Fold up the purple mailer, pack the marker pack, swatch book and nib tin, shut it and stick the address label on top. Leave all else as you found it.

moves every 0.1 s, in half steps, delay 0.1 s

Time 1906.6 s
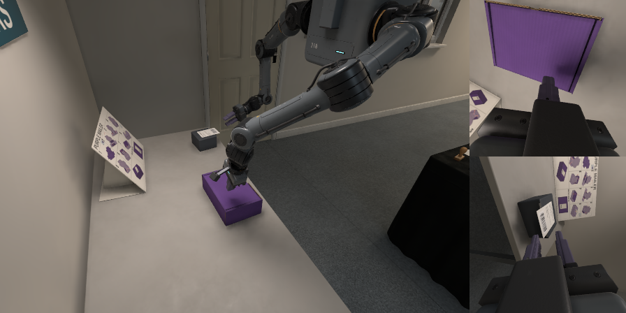C533 R490660590420534451470406483030e545564624 L499656435485594531541534415000e563542391

hold
hold
hold
R485508490500502500500
R471518479
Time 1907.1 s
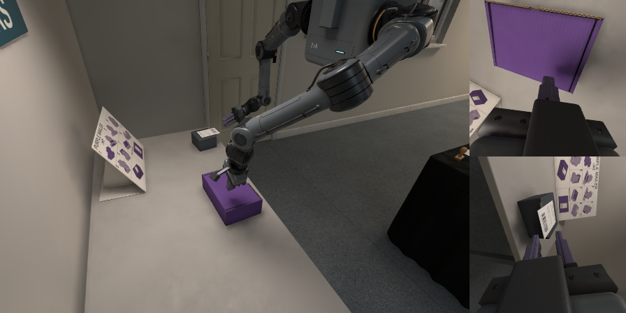C533 R488662589419534452471406483030e545565623 L499656435485594531541534415000e563542391

R462522470
R462522470
R464518474
R466512479
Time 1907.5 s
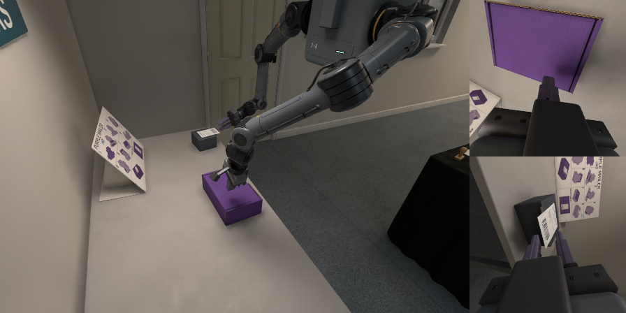C533 R480666584419534453471406483030e544570619 L499656435485594531541534415000e563542391

R471506484
R480504488
R488502495
hold
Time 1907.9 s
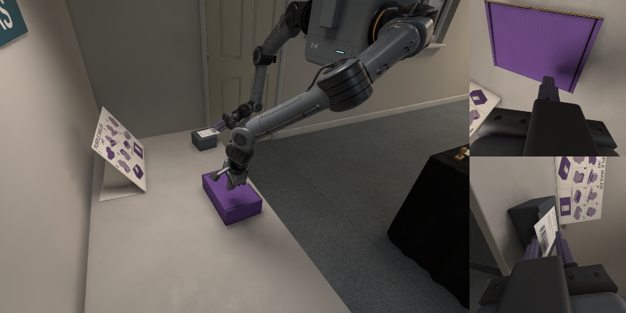C533 R474668580419534453471406483030e542572616 L499656435485594531541534415000e563542391

R500500500
R500500500500502500470
hold
hold
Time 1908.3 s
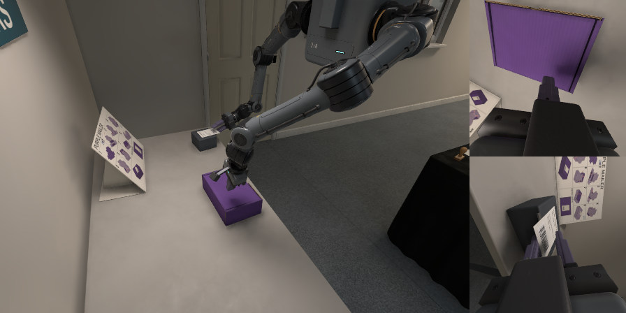C533 R473668580419534453471406483030e542572616 L499656435485594531541534415000e563542391

hold
hold
hold
R500496500
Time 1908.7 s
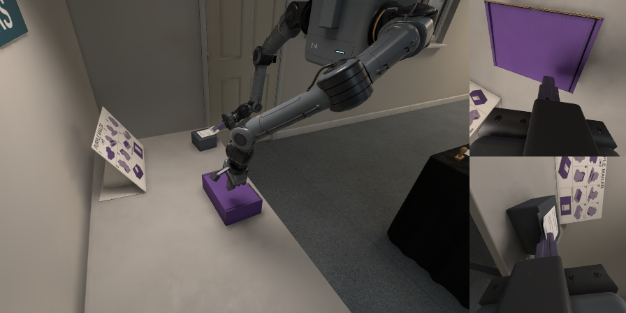C533 R473668580418534453471406483000e542572616 L499656435485594531541534415000e563542391

R502486499
R502474499
R502458499
R500440500
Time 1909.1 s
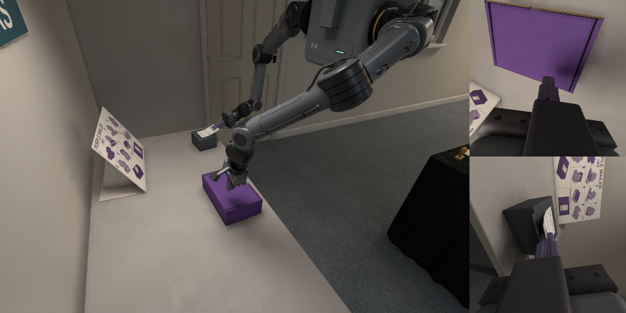C533 R473665579418534453471406483000e541569618 L499656435485594531541534415000e563542391

R501422497
R504416486
R513436452
R520464417e487488500
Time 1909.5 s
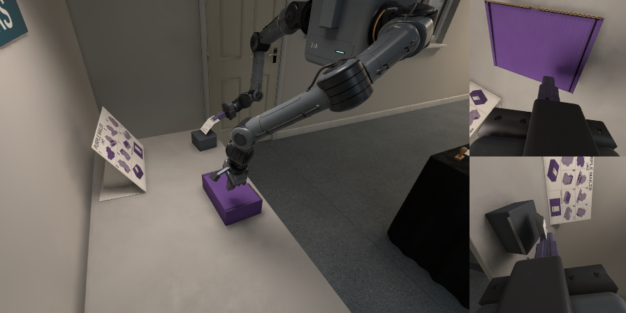C533 R474649578418534454470406483000e537554626 L499656435485594531541534415000e563542391

R526488400
R527496397
R528500399500502500500
R527500397
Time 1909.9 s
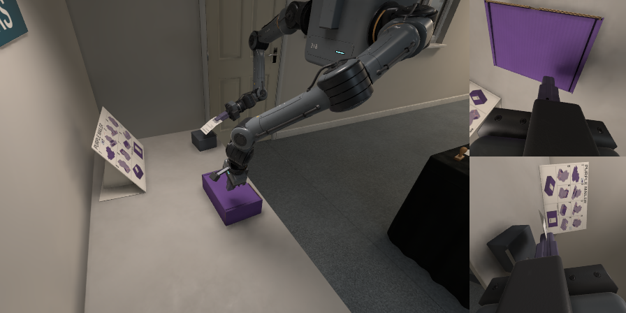C533 R479645558418534454470406483000e536556625 L499656435485594531541534415000e563542391

R529502396
R528502399500502500500e503558458
R528500399
R527500397500502500500
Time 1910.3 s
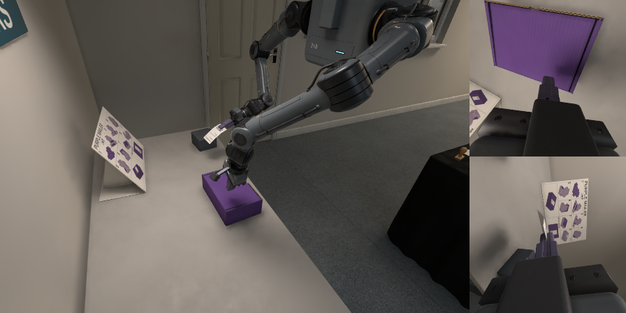C533 R485645536417534455470406483000e537568617 L499656435485594531541534415000e563542391

R528500399
R528500399500502500500
R528500399e513558430
R528500399500502500500e513556423
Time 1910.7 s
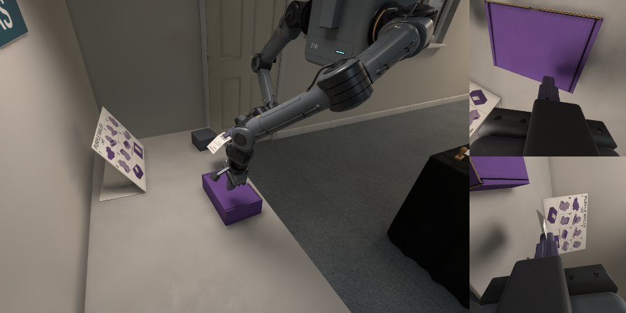C533 R491645513417534456470406484000e540582605 L499656435485594531541534415000e563542391

R528500399e519554420
R528502399500502500500e524550417
R528506399e527544411
R529510401e528538408
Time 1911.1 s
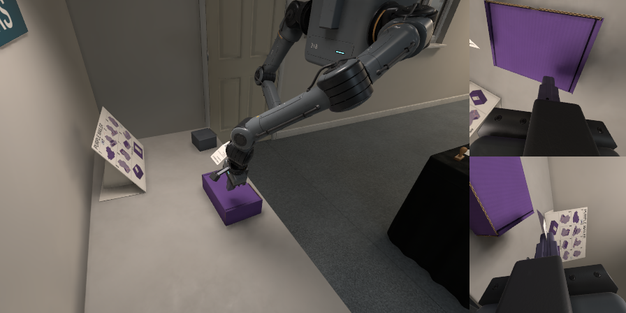C533 R498645490416534457470406484000e544594587 L499656435485594531541534415000e563542391

R527518406499502498500e528530408
R527524414
R522522427
R518520445500500500500
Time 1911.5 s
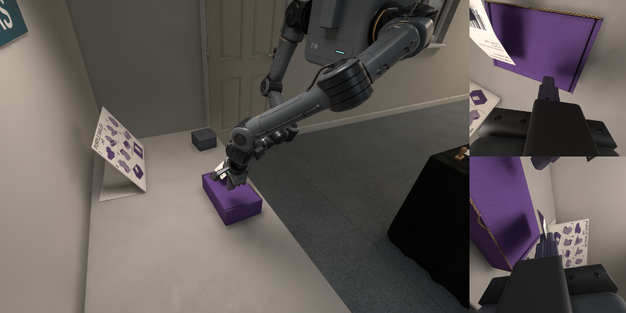C533 R504649469416534458469406485000e551601566 L499656435485594531541534415000e563542391

R512516462
R509510475
R504504486
hold
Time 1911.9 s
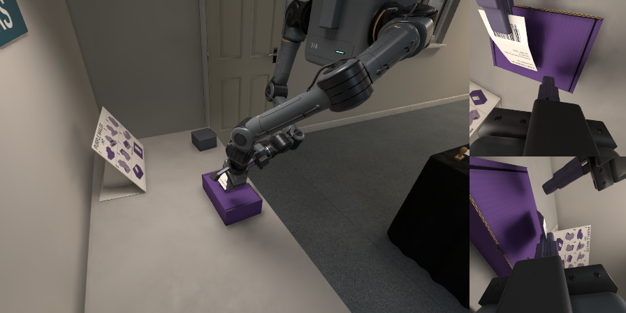C533 R507652460416534458469406485000e555602556 L499656435485594531541534415000e563542391

hold
R497510499
R496522497 L498500501
R499528498 L490502515
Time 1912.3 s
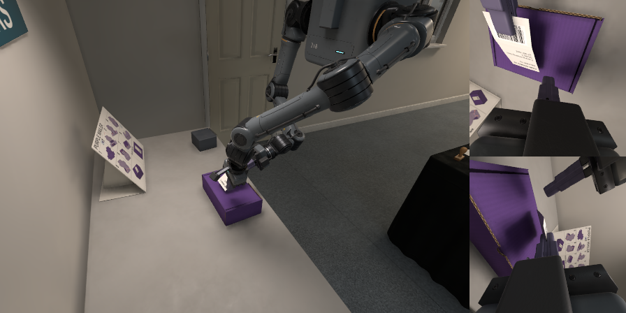C533 R506653459416534458469406485000e555602555 L499656435485594531541534415000e563542391

R503532501 L480506531500498500500
R507534505 L473510548
R510534506 L471512556
R512530505 L473516555
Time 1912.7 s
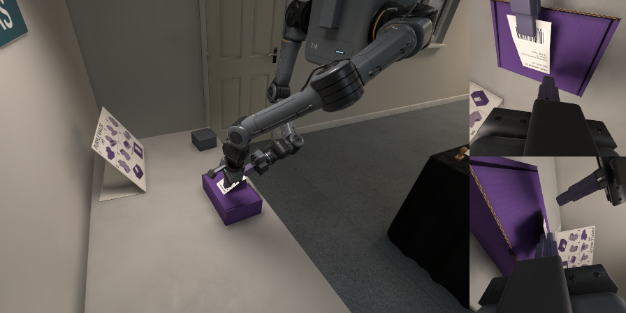C533 R507659459416534458469406485000e558603553 L496657440485594531541534416000e559544396

R507526505 L476524549
R506520503 L484530533
R505512502 L491534518
R503506501 L497534506
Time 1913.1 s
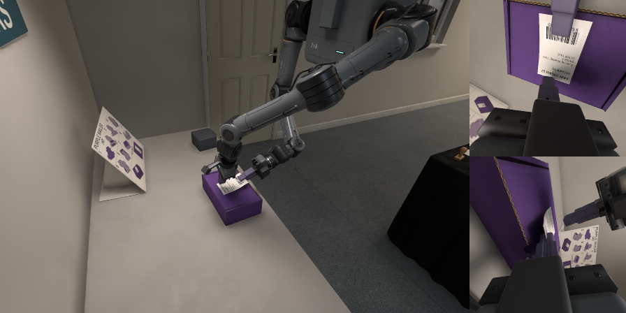C533 R509665460416534458469406485000e560603551 L490661451485594531541534416000e555550406

R500502500 L501532502
L500524500
L500518500
hold
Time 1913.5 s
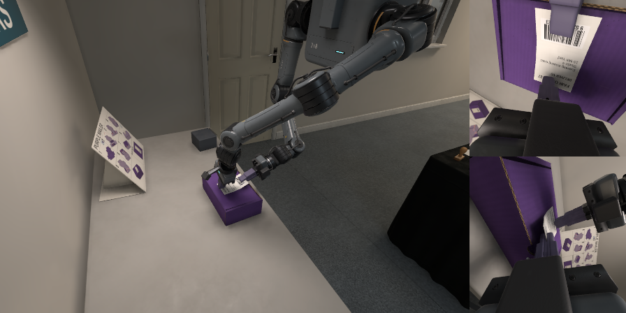C533 R509667460416534458469406485000e561603550 L490669453485594531541534416000e554554411

L500504500
L503492501
L509478504e499478480
L528478515
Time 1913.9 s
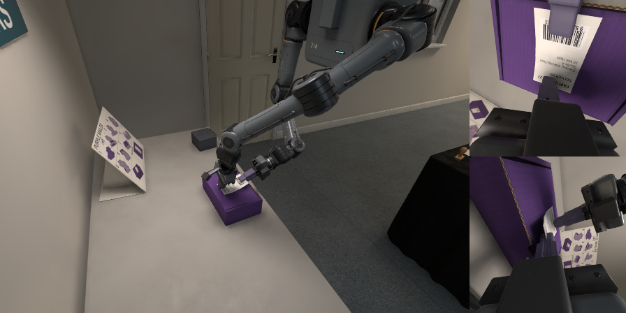C533 R509667460416534458469406485000e561603550 L490669453485594531541534416000e554554411

L545488521
L539506518
L519518510
L506522503
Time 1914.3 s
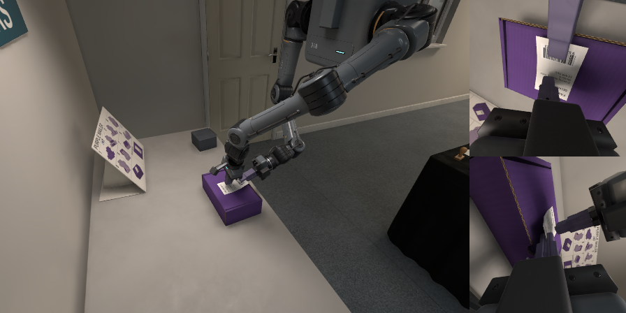C533 R509667460416534458469406485000e561603550 L497666456485594531541534416000e556552405

R500500500500500500513 L501520502
L500514500
hold
hold
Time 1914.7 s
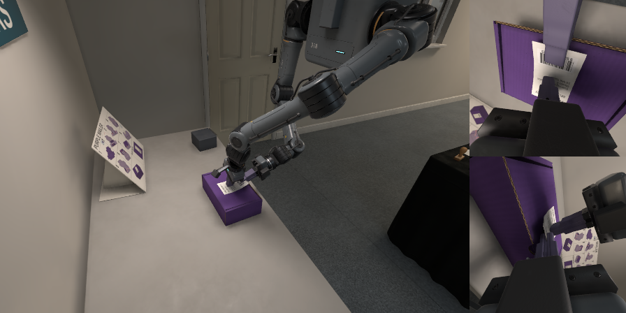C533 R509667460416535459469406485002e561603550 L498669457485594531542535416000e557554406

R504500503
R510494506
R517488511e498502513 L500504500
R529484516e501502520 L504492503
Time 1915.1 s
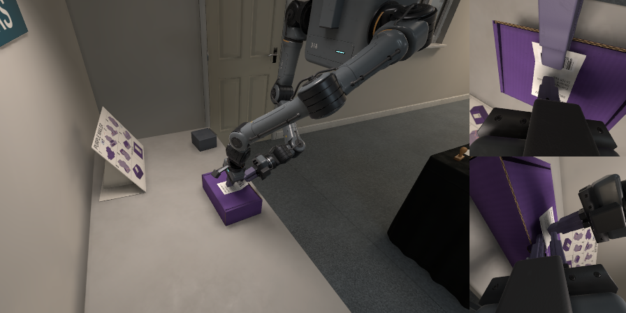C533 R510666460416534458469406485013e561603551 L498669457485594531541534416000e557554406

R536478522500500500540e507502526 L512478505
R523472535500500500540e504500546 L530476514
R499464550500500500540e503498566 L543488520
R485454567500500500540e509494586 L534506521
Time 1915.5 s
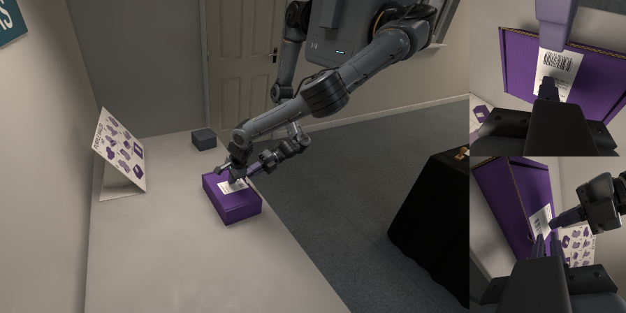C533 R516661466416535458469406485013e561603558 L501666458485594531542534416000e558551403

R484448572499500503540e503488591 L520520512
R484446572499500503540e504484588 L509524504
R482446568500500500540e500478581 L500520500
R485454562500500500540e491476568 L500512500
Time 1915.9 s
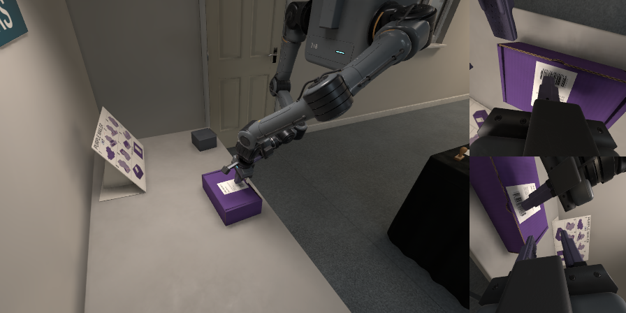C533 R513650481416534458469406485053e562601578 L507669461485594531542534416000e559554402

R487464552e487480552
R490474537e488486538
R493480526e493490524
R498490513e497494511
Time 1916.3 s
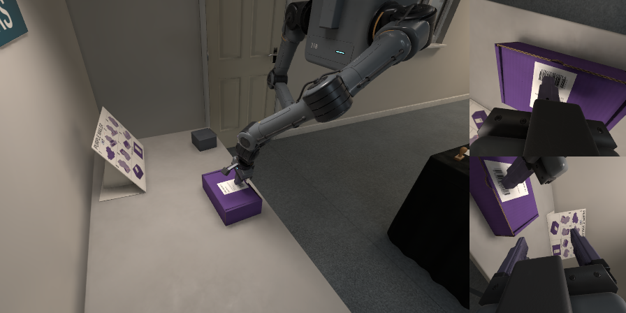C533 R510642492416535458469406484088e560596591 L507669461485594531542534416000e559554402

R500498504
hold
hold
hold
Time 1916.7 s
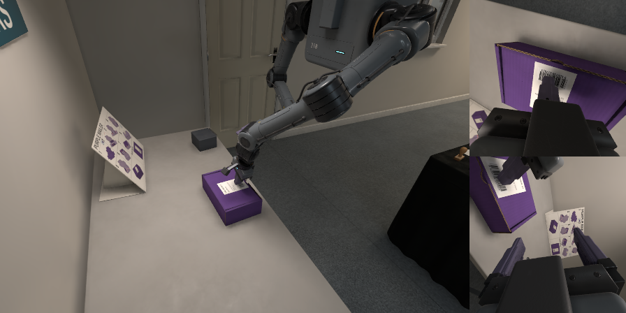C533 R510640494416534458469406485093e559595592 L507669461485594531542534416000e559554402

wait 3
L500484500
L501460497500500500540
L503442480500500500540
R502500499 L510438459500500500540
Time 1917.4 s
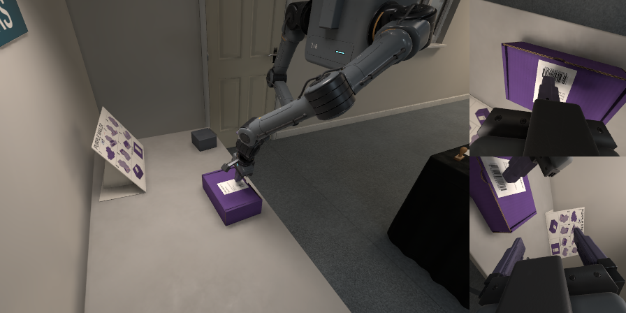C533 R510640494416534458469406485093e559595592 L507664461485594531541534416000e559552400

L517450434500500500540e525452444
L524466417500500500540
L525474410502500499540
L524476408501500497540
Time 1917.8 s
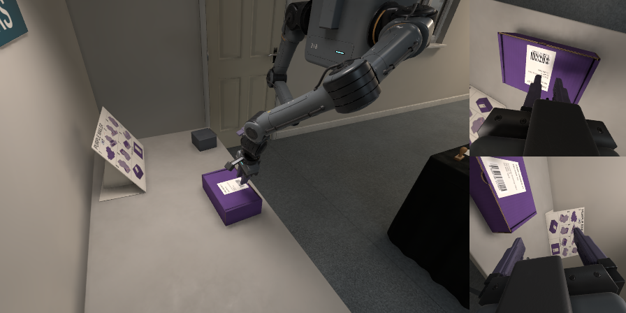C533 R510640494416534458469406485093e560596592 L511654445484594531542534416032e565542388

L524476408499502498540
L525478410500502500540
L522480418
L520482431e535474472
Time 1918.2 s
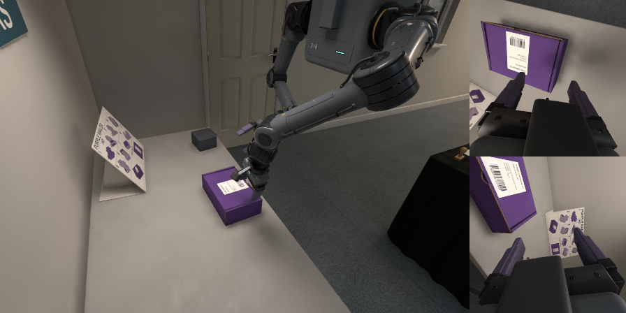C533 R510640494416534458469406485093e560595592 L516648425485594531541534416090e576535377

L514486450e526478482
L510490463e520486487
L504496482
L502500495
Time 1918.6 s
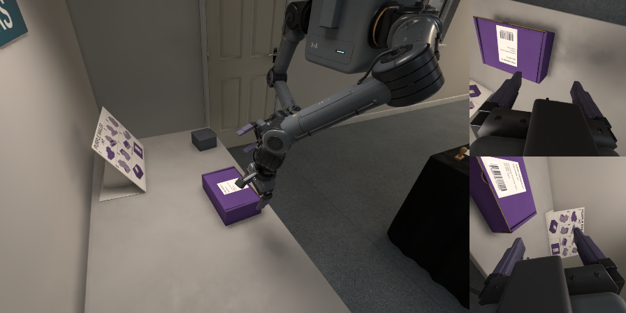C533 R510640494416534458469406485093e560595592 L519646415485594531541534416094e583531372

hold
hold
hold
hold
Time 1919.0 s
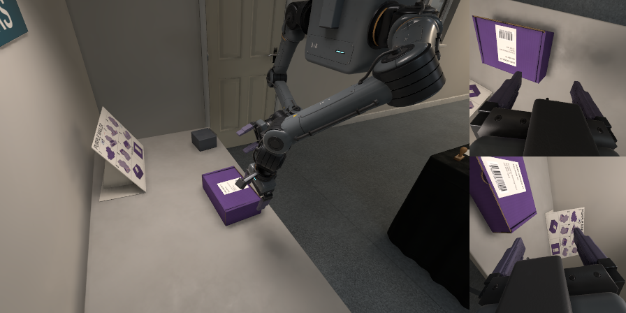C533 R510640494416534458469406485093e560595592 L519645414485594531541534416094e583531372

hold
hold
hold
hold
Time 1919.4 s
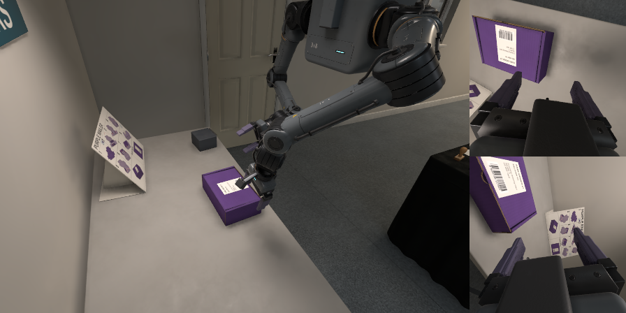C533 R510640494416534458469406485093e560595592 L519646414485594531541534415094e583531372

hold
hold
hold
hold
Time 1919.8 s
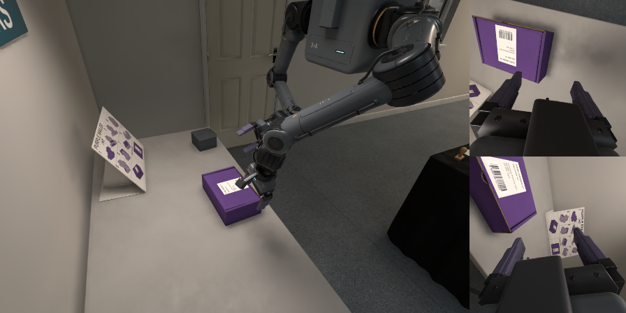C533 R510640494416534458469406485093e560595592 L519646414485594531541534415094e583531372

done
